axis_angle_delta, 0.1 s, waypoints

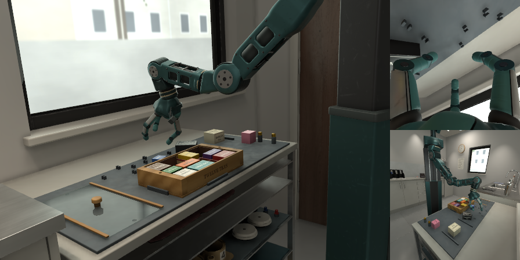R 566 278 97, 40 27 -87, 54 70 46, 78, tips 0 -47 152, 41 24 152, -41 24 153. Base. Camera -572 655 381, 88 -41 -22, -43 -90 -6

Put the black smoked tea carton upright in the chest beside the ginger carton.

position: -0.2 -2.9 -0.1; rotation: -0.55 0.09 0.83 21.7; gripper: 7.8; thumb: 0.0 0.0 0.0; index: 0.0 0.1 0.0; middle: 0.0 0.0 0.0
base: 0.0 0.0 0.0
